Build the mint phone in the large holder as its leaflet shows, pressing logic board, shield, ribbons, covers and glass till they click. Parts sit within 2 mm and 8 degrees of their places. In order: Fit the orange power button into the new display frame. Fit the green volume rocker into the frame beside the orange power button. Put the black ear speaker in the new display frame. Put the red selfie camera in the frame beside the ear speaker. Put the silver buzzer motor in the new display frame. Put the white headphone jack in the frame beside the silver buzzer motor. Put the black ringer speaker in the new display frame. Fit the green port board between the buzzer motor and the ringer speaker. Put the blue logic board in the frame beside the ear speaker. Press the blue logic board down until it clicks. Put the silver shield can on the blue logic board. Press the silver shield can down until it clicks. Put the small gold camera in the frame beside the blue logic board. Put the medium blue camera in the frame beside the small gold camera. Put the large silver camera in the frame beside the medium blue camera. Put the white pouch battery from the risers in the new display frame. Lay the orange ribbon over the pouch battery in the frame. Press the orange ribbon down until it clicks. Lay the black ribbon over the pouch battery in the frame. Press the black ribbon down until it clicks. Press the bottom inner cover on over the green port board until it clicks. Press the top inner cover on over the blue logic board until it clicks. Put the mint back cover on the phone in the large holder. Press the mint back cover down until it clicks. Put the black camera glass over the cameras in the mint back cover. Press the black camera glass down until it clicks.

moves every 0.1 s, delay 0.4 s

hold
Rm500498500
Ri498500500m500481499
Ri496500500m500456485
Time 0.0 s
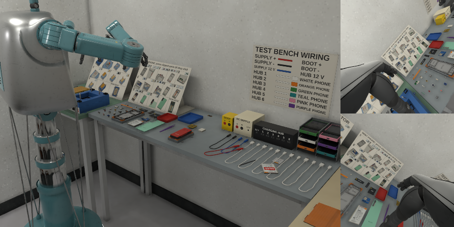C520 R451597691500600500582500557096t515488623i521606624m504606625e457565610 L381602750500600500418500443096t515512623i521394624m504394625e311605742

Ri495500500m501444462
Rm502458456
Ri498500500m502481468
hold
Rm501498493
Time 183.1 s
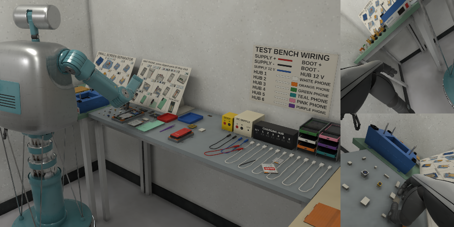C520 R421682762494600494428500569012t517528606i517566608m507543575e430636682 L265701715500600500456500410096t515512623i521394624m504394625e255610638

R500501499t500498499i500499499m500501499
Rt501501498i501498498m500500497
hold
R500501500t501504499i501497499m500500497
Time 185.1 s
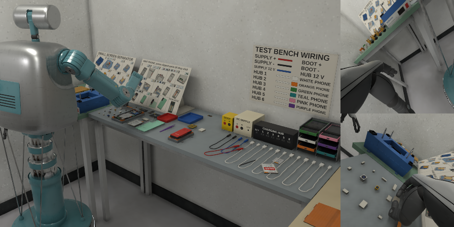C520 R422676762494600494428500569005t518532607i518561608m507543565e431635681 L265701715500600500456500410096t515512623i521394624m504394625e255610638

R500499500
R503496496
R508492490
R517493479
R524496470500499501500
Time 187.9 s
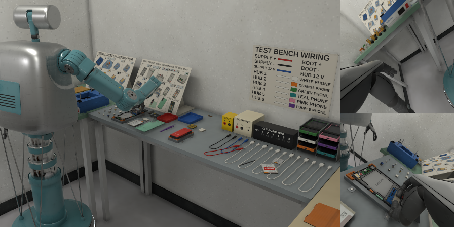C520 R446677731489599490425499566005t518532607i518561608m507543565e443632658 L265701715500600500456500410096t515512623i521394624m504394625e255610638

hold
Rt500501499i501498499
Rt501500500i500499500
Rt500499500i500501500
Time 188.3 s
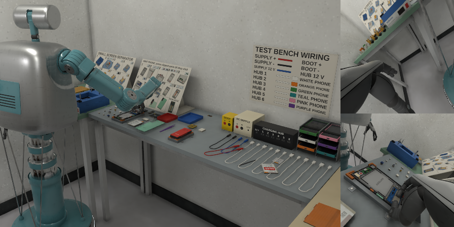C520 R446677731490599490425499566005t518532607i518560608m507543565e443632658 L265701715500600500456500410096t515512623i521394624m504394625e255610638

Rt500498500i500502500
Ri500502500
Ri500502500m500500504
Rt499500500m500500506
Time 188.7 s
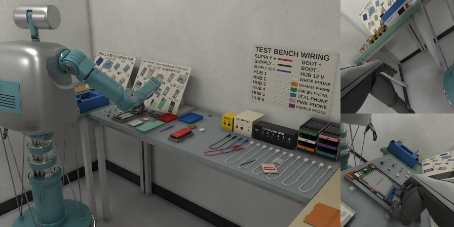C520 R446677731490599490425499566005t518532607i518560608m507543565e443632658 L265701715500600500456500410096t515512623i521394624m504394625e255610638

Rm500500506
Rm499500505
Rm499500504
hold
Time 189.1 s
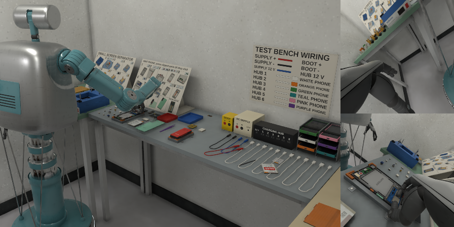C520 R446677731490599490425499566008t518530607i518563608m507543567e443632658 L265701715500600500456500410096t515512623i521394624m504394625e255610638

R500499500
R500496500
R500493500
R500491500
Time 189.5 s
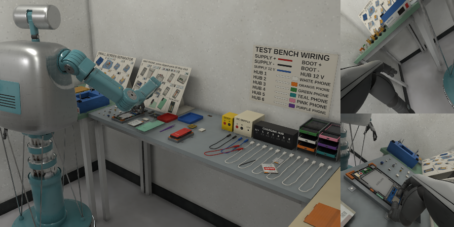C520 R446677731490599490425499566008t517530607i518563608m506543573e443632658 L265701715500600500456500410096t515512623i521394624m504394625e255610638

R500493500
hold
R500499500
hold
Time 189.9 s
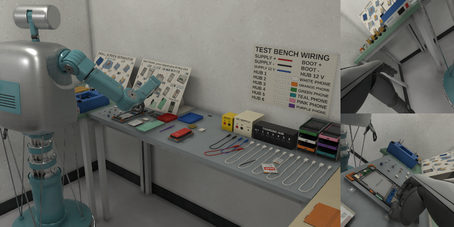C520 R446675730490599490425499566008t517530607i518563608m506543574e443632658 L265701715500600500456500410096t515512623i521394624m504394625e255610638

hold
R500504500506501495500t500505500i500494500
R499507499512503491500
R499507498509502493500
R500505499t500502500i500497499
R501504501
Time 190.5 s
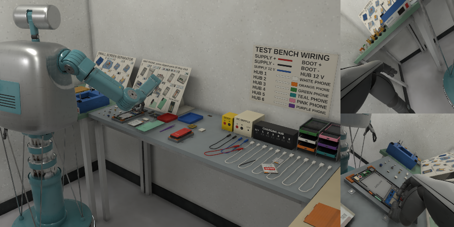C520 R446674730490599490425499566008t517530607i518563608m506543574e444631658 L265701715500600500456500410096t515512623i521394624m504394625e255610638

R500503501500500500500t500502500
R500502500501499500500t500501500
R500501500500498500500t500500499i500497499m500500499
R500501499500497500500t501501498i501496498m500500497
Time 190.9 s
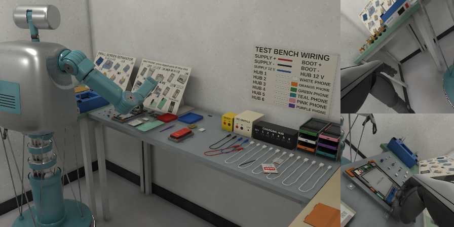C520 R447676731498600501426498567001t517535607i518558608m506543574e442633651 L265701715500600500456500410096t515512623i521394624m504394625e255610638

R500501500500497500500
R500501500500501500500t500502499m500500497
R500500500500505500500m500500497
R500500500500502500500t500501500i500499500m500500497
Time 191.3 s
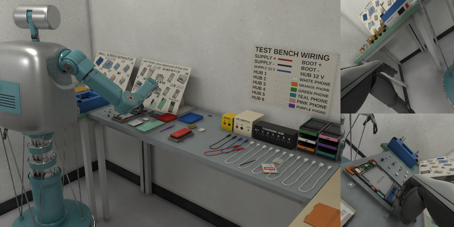C520 R447677731498600501425498566000t517536606i518557608m506543574e442633651 L265701715500600500456500410096t515512623i521394624m504394625e255610638

R500501500500497500500m500500497
R500501500500498500500t500500502i499503502m500500506
R500501500500502500500
Ri499504503m500501506
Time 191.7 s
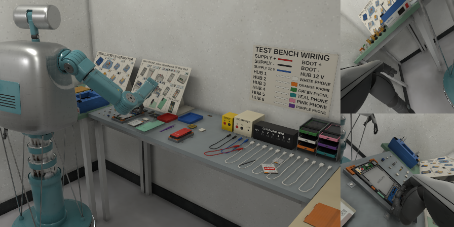C520 R447677731498600501426498567000t518538605i519553606m506543570e442634651 L265701715500600500456500410096t515512623i521394624m504394625e255610638

Ri499503502
R500500500i499503502
Rt499498502
Rt499498501
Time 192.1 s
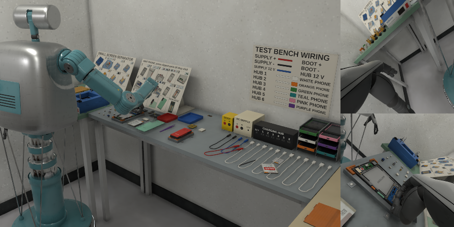C520 R447677731498600502426498567000t518539606i519554607m506543573e442633651 L265701715500600500456500410096t515512623i521394624m504394625e255610638

hold
hold
R500502500500499500500
Rt500499500
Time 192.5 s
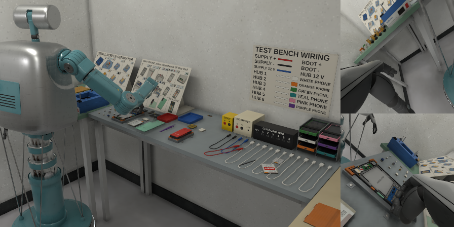C520 R447677731498600502426498567000t518538607i519556608m506544574e442633651 L265701715500600500456500410096t515512623i521394624m504394625e255610638

R500503500500497500500
R500503500500497500500
R500502500500501500500
R500502500500505500500
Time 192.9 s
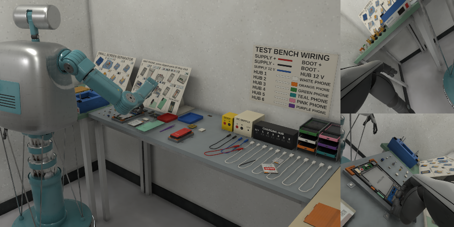C520 R447677731498600502425498567000t517538607i518557608m506544575e442633651 L265701715500600500456500410096t515512623i521394624m504394625e255610638

R500503500500502500500
R500503500499497500500
R500503500499498500500t501500501
R500504500500502500500
